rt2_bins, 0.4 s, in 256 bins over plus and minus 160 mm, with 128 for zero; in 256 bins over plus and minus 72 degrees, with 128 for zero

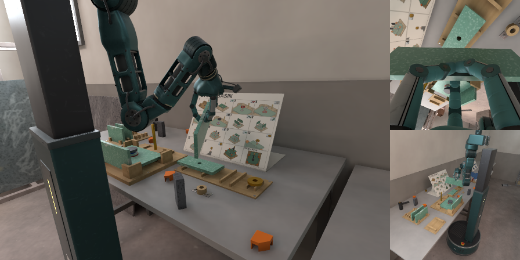R 299 -111 211, 7 27 -96, -99 -9 -9, 5, tips 0 -5 148, 6 4 148, -17 10 153. Base. Camera -255 -656 383, 65 71 -26, 72 -69 -7

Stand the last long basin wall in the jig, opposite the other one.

0 119 212 124 129 117 179 208 128 128 128 128 128 128 128 128 128 128 128 128
